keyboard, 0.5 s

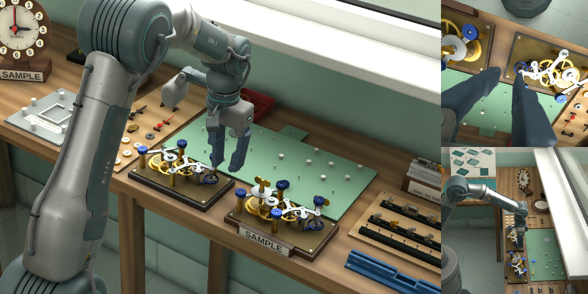R 43 877 1238, 1 100 0, -84 0 55, 27. Base. Camera 934, 3 56 83, 100 -5 0

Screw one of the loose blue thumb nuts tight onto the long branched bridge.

> a21 w7
